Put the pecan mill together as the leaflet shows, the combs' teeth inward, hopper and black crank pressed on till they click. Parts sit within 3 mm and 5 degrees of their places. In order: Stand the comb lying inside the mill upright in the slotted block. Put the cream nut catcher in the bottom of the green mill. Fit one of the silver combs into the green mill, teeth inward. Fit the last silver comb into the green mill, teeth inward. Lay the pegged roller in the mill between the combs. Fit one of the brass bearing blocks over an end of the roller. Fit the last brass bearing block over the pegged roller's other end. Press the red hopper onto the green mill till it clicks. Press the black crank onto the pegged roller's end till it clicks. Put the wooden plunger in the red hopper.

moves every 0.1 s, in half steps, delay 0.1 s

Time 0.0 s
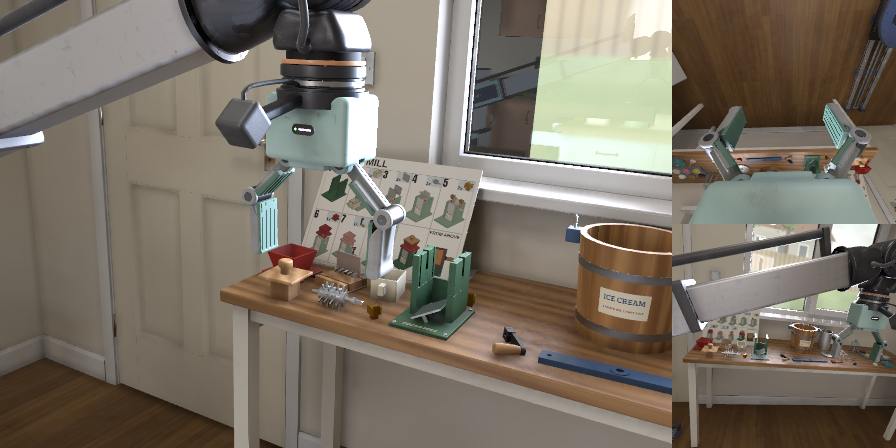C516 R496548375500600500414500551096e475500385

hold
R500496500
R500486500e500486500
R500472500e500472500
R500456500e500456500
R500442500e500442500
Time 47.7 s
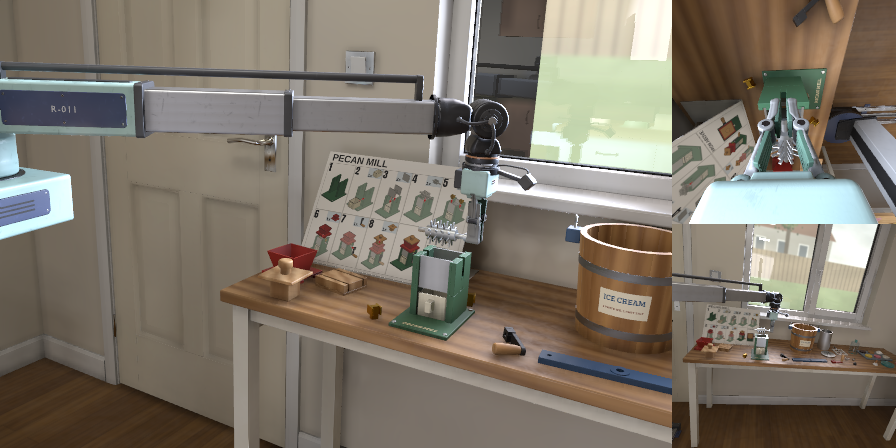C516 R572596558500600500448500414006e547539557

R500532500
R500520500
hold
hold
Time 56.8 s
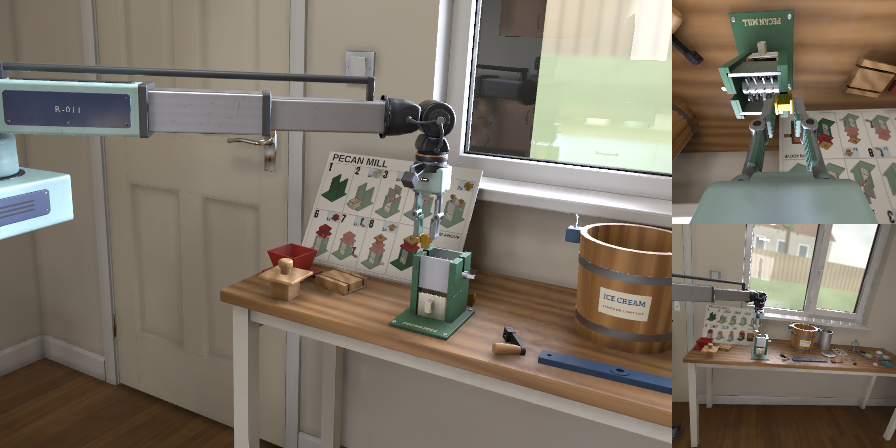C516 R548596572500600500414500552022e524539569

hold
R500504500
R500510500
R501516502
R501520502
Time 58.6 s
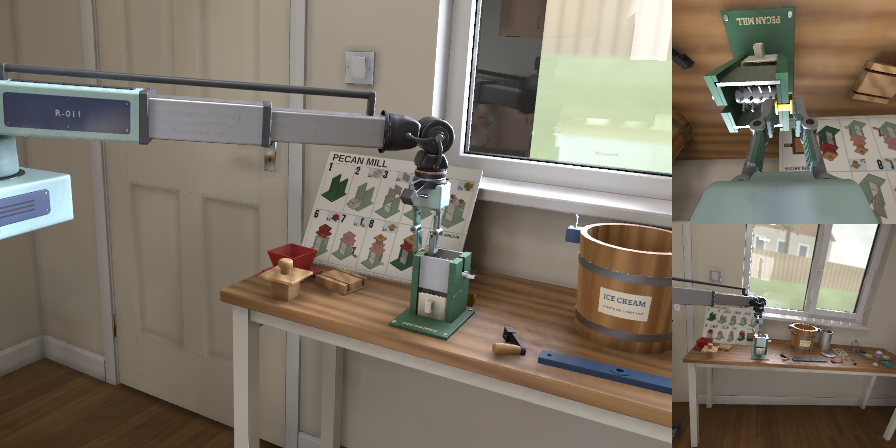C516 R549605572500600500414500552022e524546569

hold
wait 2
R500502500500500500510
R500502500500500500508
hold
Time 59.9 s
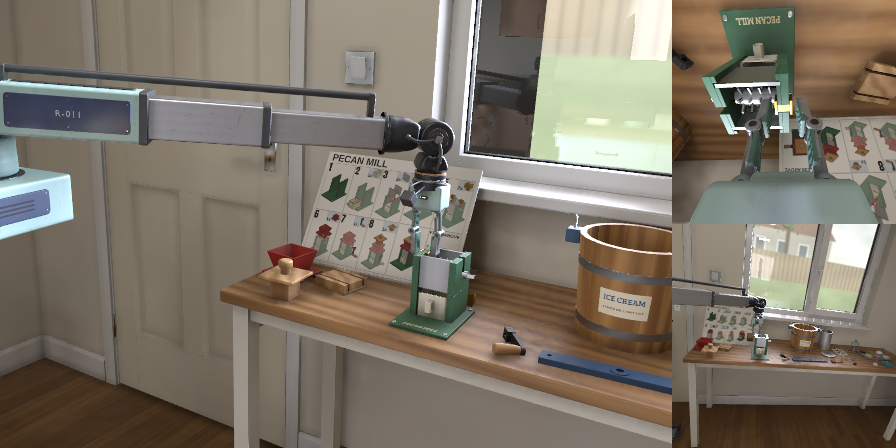C516 R549604572500600500414500551030e524546569

R566444521500482500500
R598462532500474500500
R618492538500468500500
R620520537500468500500
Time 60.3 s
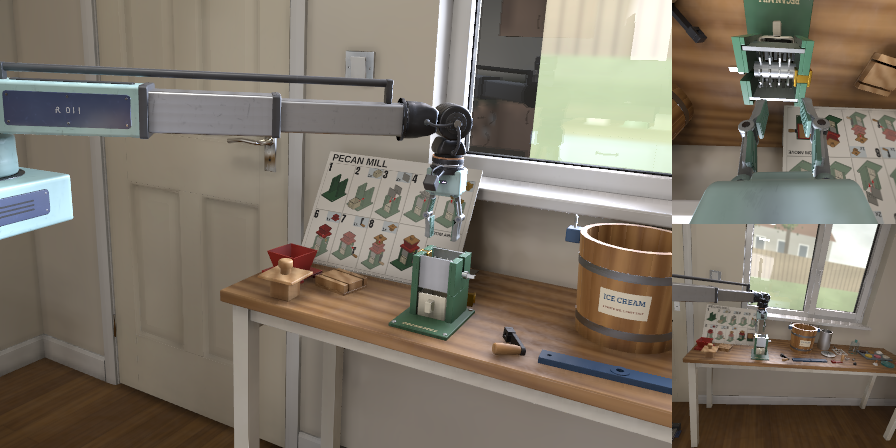C516 R563597577500600500408500540042e538540574

R594560530500474500500
R565598520500482500500
R532620510
R514620504
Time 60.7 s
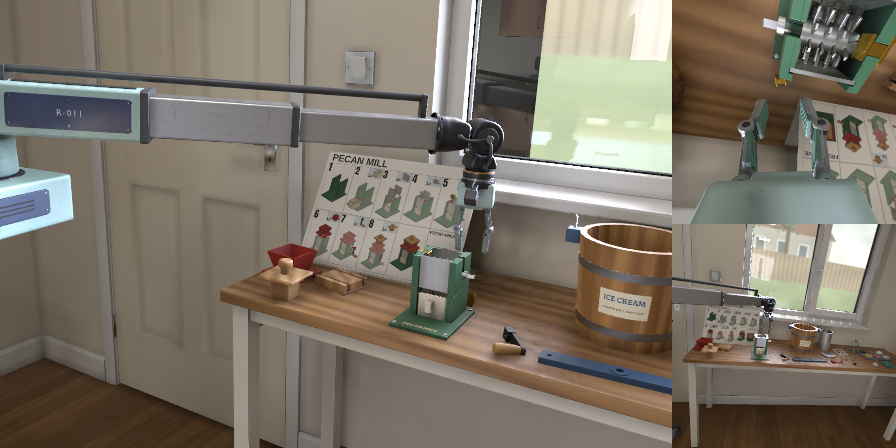C516 R576611581499600500404499528042e551552577

R503598500
R500570500
R500538500
R500516500
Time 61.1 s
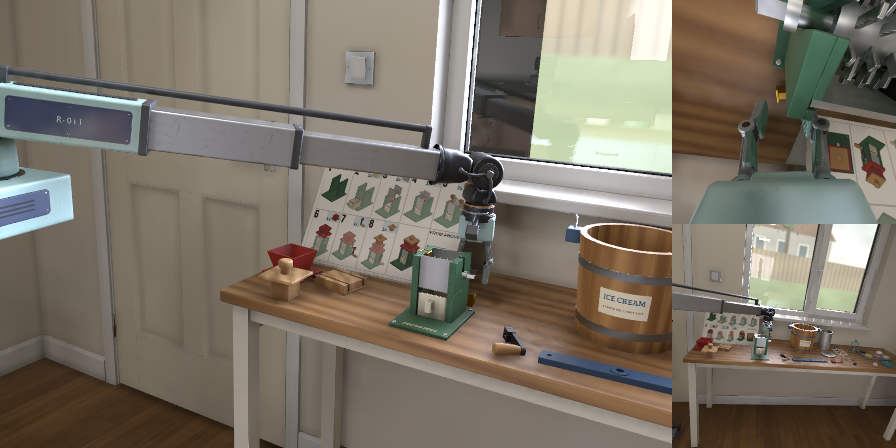C516 R576624581500600500404500528042e552564578

R500506500
hold
hold
hold
R500516500500498500500
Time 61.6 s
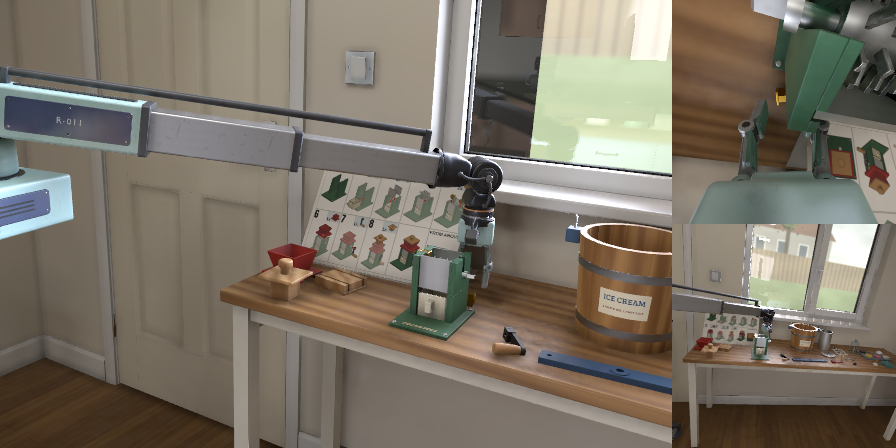C516 R576625581500600500404500528042e552565577

R501530502
R501536502
R501530502
hold
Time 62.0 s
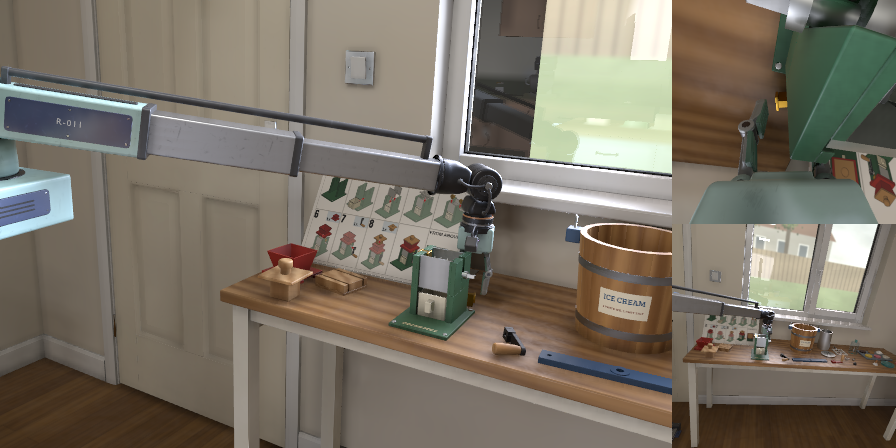C516 R576630581500600500404500527042e552569578

hold
hold
R500502500500500500470
hold
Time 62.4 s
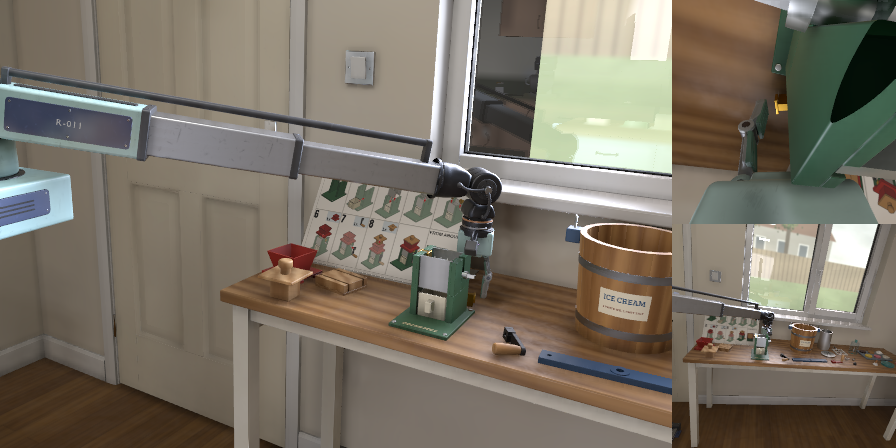C516 R576631581500600500404500527042e552570578

hold
hold
hold
hold
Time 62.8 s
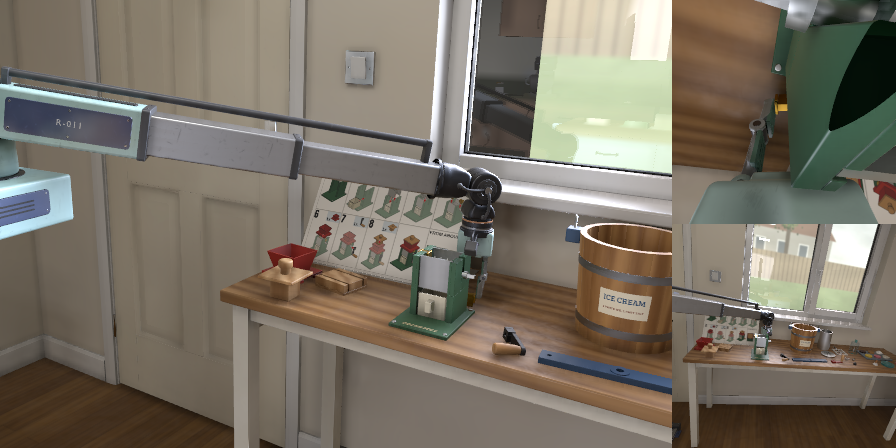C516 R576631581500600500404500527022e552570578

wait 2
R499474498
R497446497
R494410492500504500500
R491388486500506500500
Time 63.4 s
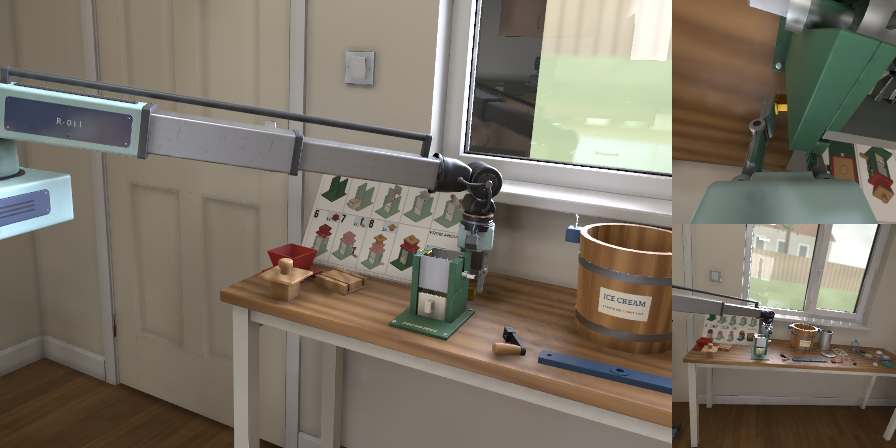C516 R576624581500600500404500527022e551564577

R488376482500508500500
R488370479500508500500
R484370474500510500500
R479376465500514500500
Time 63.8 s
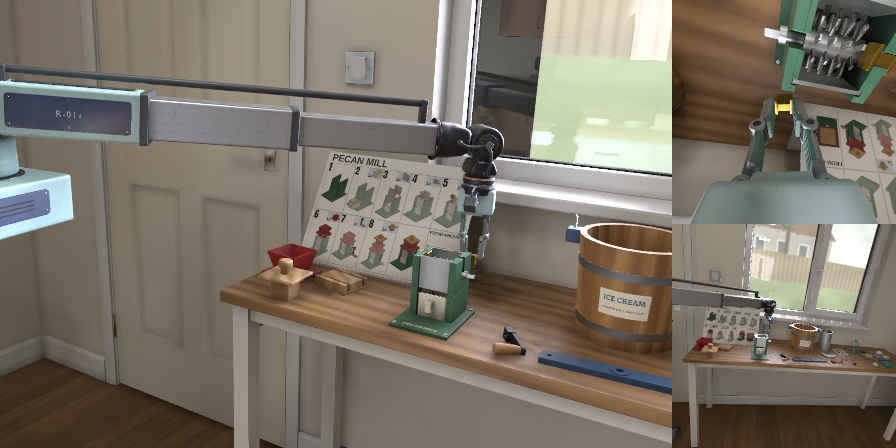C516 R574603577500600500405500532022e549545574

R468410444500524500500
R457450424500532500500
R458492426498530501500
R467516440500524500500
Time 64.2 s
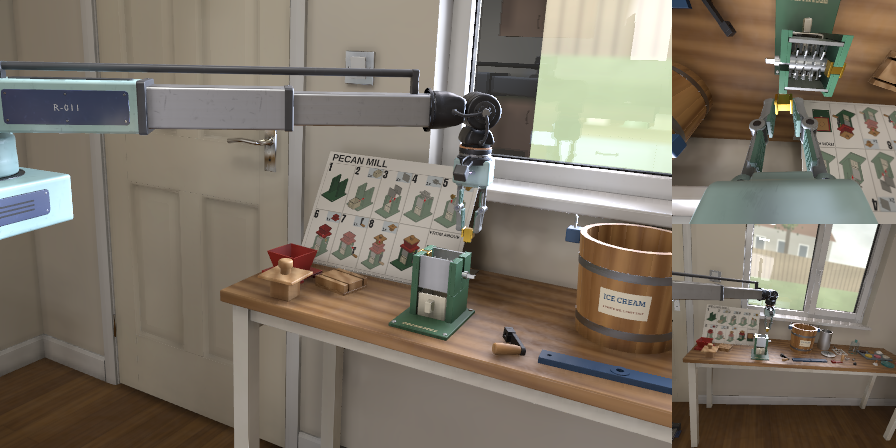C516 R568591566500600500411500546022e543534564

R479528465
R489528483
R496520495498502501500
hold
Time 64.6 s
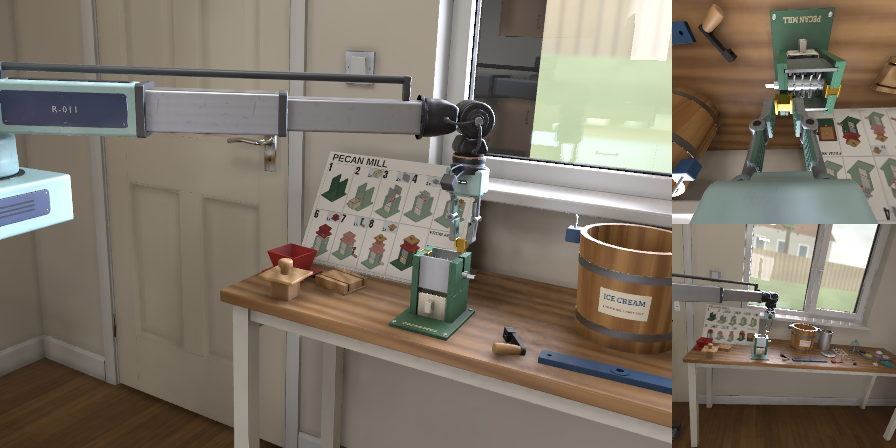C516 R565596562500600500414500551022e540538561

hold
R500500500
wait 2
R502504499
R502510499
R502516499
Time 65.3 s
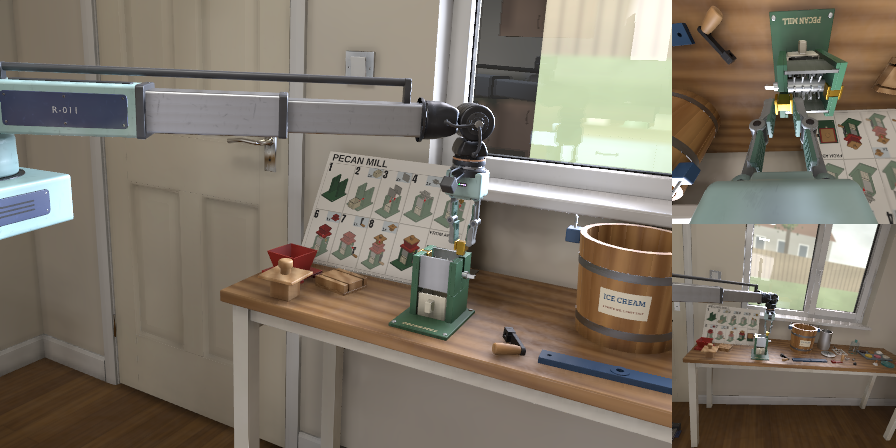C516 R565596562500600500414500551022e541539561

R500520500
R500520500
R500520500
R500514500
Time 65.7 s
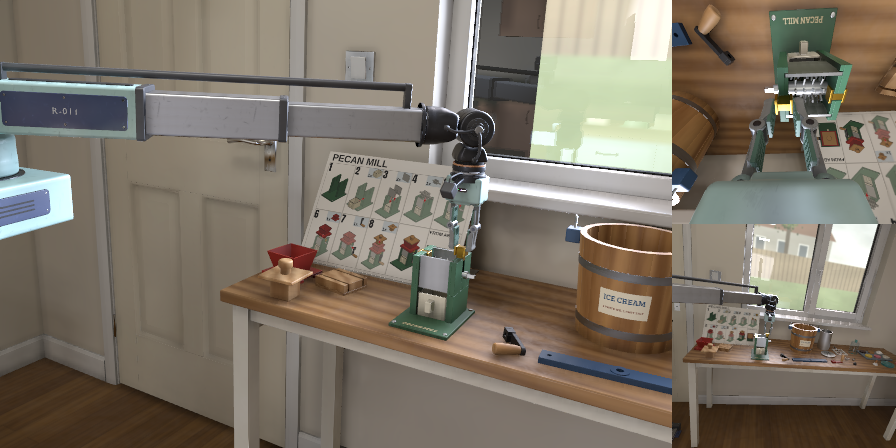C516 R565600562500600500414500551022e541542561

R500508500
hold
hold
hold
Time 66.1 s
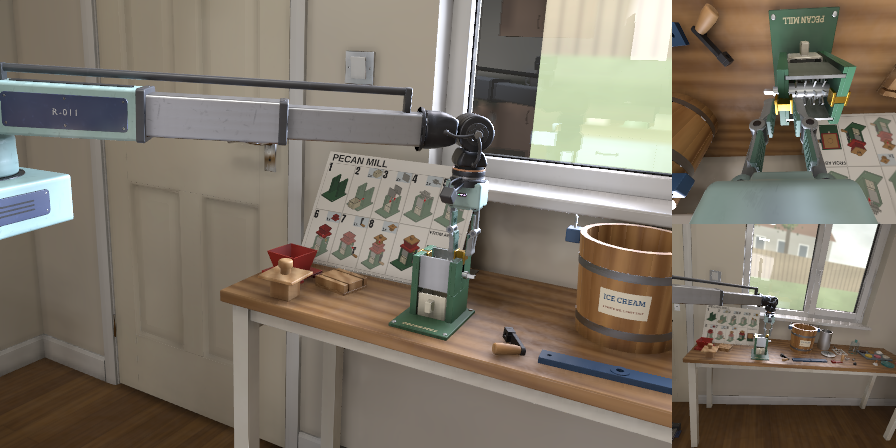C516 R565601562500600500414500551022e541543561

R500510500
R500520500
R500524500
R500520500
hold
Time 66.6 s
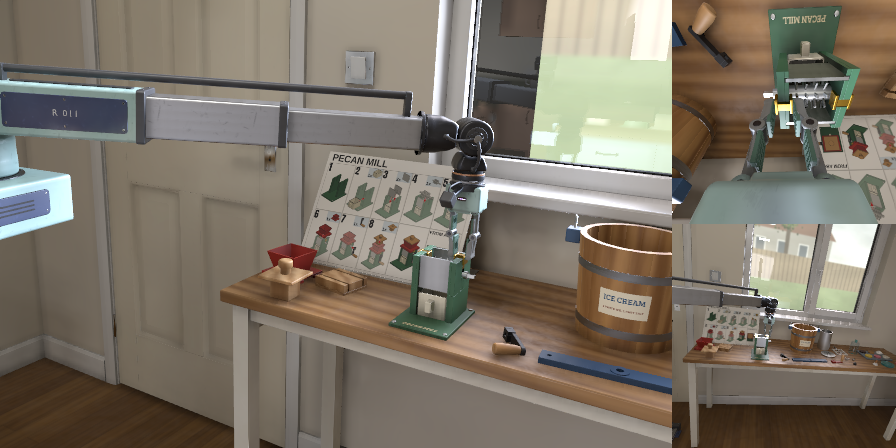C516 R565604562500600500414500551022e541546561

hold
hold
R500500500500500500510
R500500500500500500508
hold
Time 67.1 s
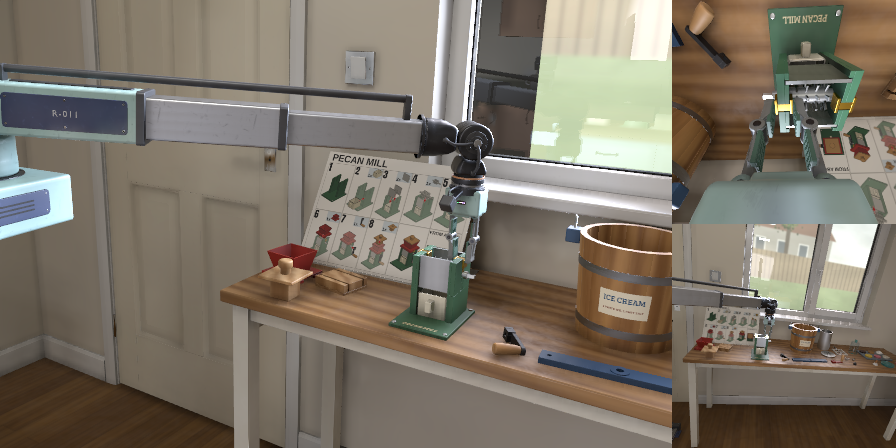C516 R565605562500600500414500551022e541547561

hold
hold
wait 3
R493472503
R482446512500502500540
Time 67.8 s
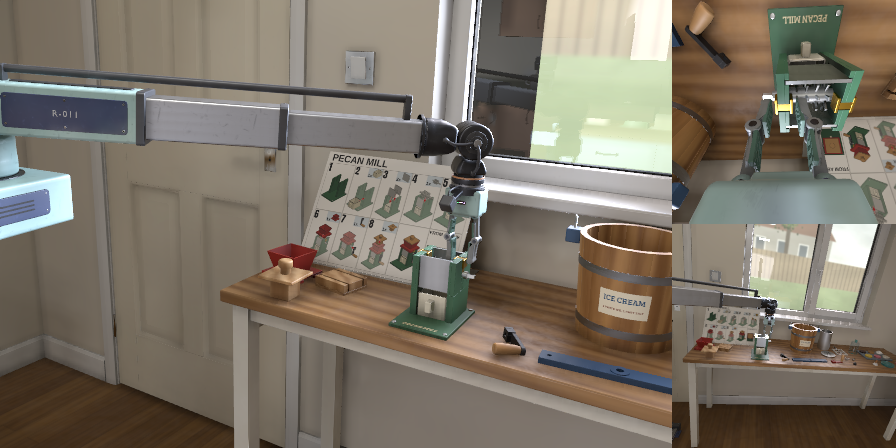C516 R565604562500600500414500551030e540546561

R448442534502502499540
R417462557500504500540
R393484571500504500540
R384494579500504500540
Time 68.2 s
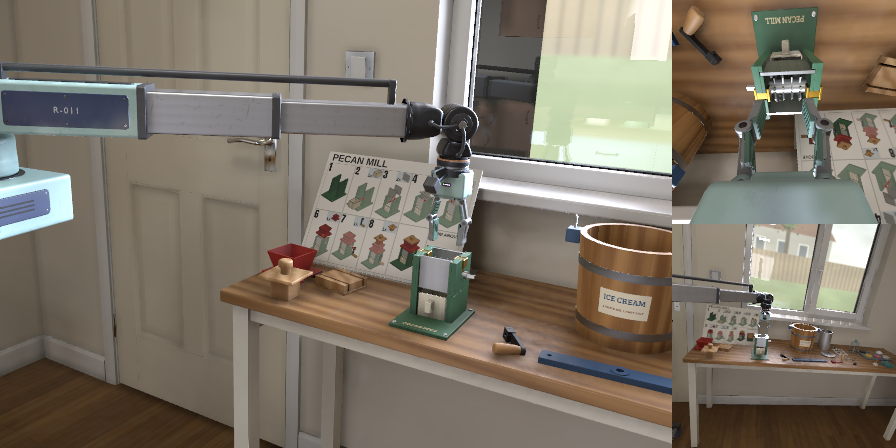C516 R554597570500600500415500553071e529539568

R381498578500504500525
R382500580500504500500
R384500579500504500500
R384502579500504500500
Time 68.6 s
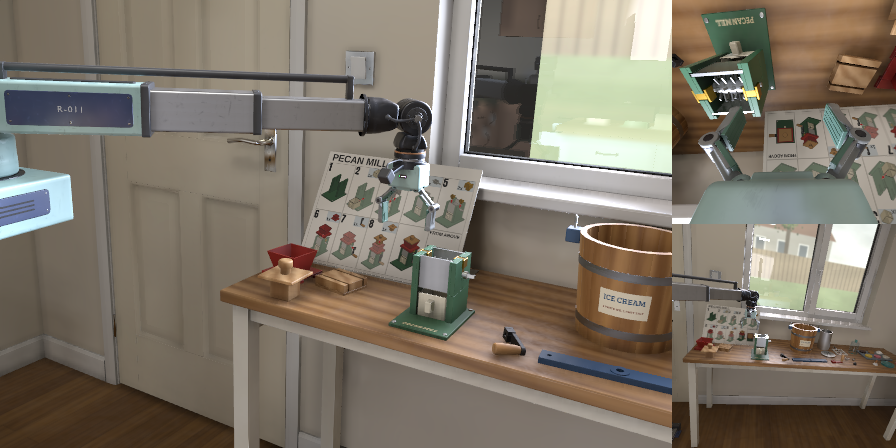C516 R534596583500600499416501555096e509539579

R382506577501504502500
R382514577501504502500
R385524577501504502500
R387536576500504500500
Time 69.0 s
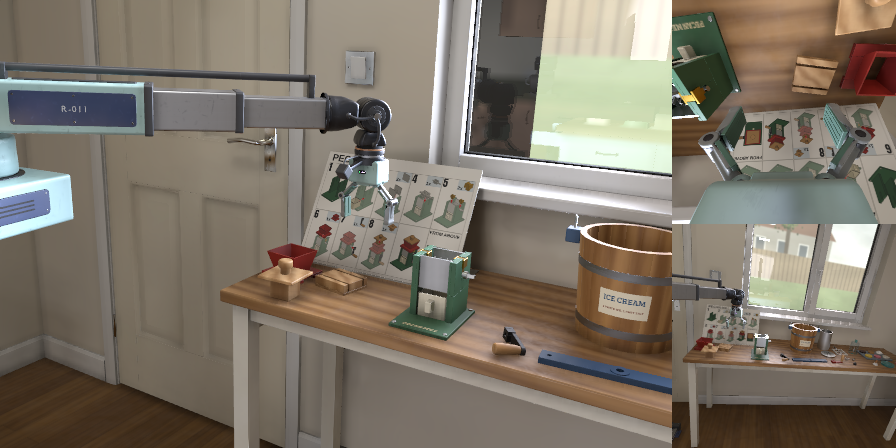C516 R514598596500600500418500557096e490541590

R390548574500504500500
R391558572500504500500
R395562570501504502500
R396566569501504502500
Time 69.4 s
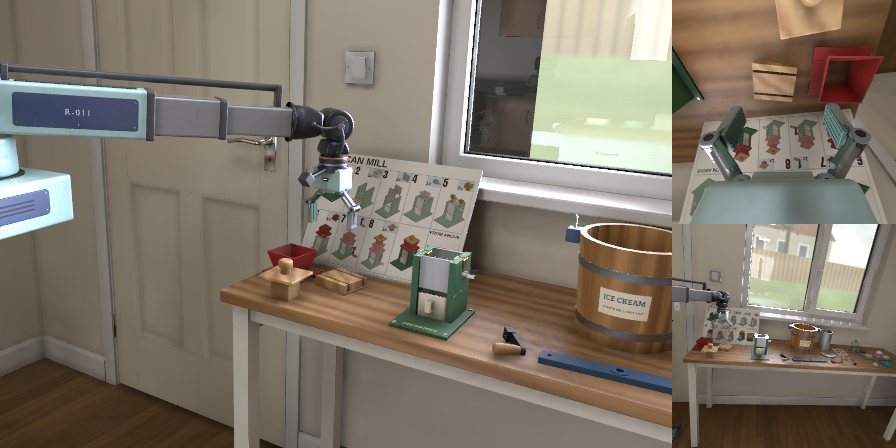C516 R496607609500600499419501559096e472548600

R399566566501504502500
R407564563500504500500
R428554548
R453542531
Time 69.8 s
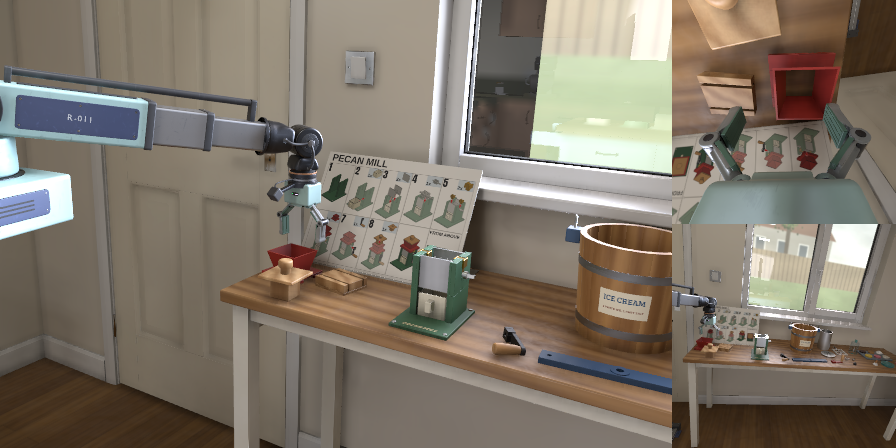C516 R480618619500600499420501561096e457557609

R479526515
hold
R498504501
hold
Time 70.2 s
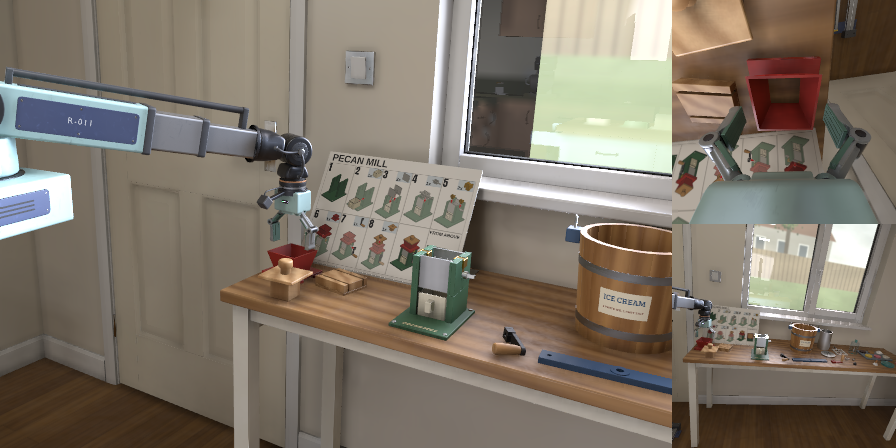C516 R477621621500600499421501561096e455560610

hold
R501522502501502502500
R503544503
R504564505
R503570503
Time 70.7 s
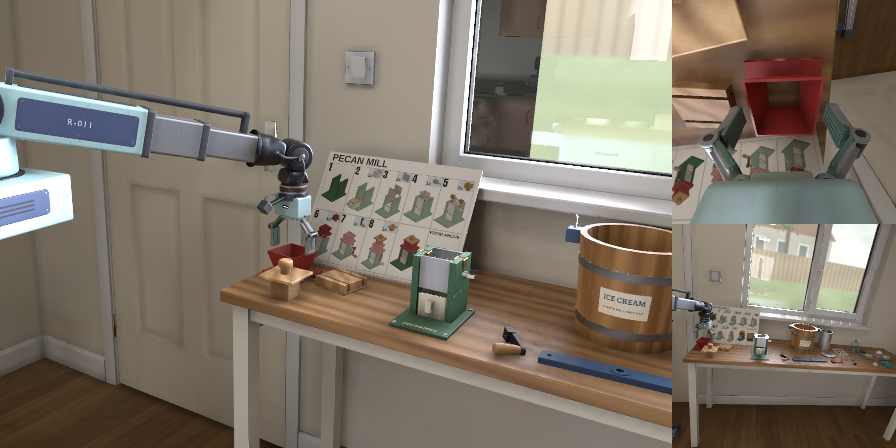C516 R477627621500600500421500561096e456565610

R500558503
R498544501
hold
R500510500
